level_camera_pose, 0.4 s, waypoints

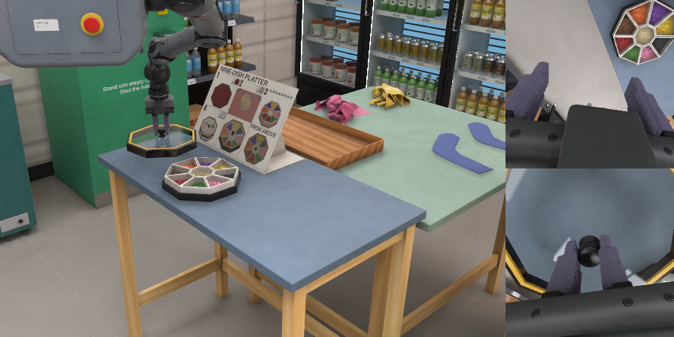R -316 728 1859, 0 100 1, 99 -1 10, 25. L -373 386 1636, 0 100 0, 100 0 10, 94. Base. Camera 1674, 0 42 91, 100 0 0
R421682715500600501599499510025 L407597659500600500600500510094 B500500500

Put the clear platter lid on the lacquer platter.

R442679686500600500600500499000
